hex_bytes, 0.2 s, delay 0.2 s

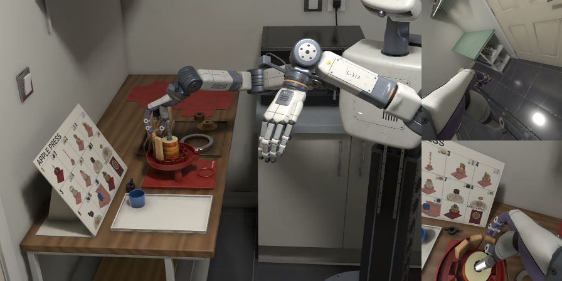R -229 883 1802, -14 96 -24, -91 -4 40, 17, tips 16 31 124, 24 63 125, 8 63 125, -10 41 58, -22 41 52. L 131 642 1207, 0 100 0, 59 0 81, 96, tips 15 12 123, 21 -106 124, 4 -106 125, -13 -107 122, -28 -104 102. Base. Camera 1059, -2 46 89, 100 4 0

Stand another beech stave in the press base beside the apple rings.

7B48557658068027E4C727FC7F07FE80182F8017F681B8018007F38268057FA81A800800800800800800000800800800800800800800800800800800800800800800800800800
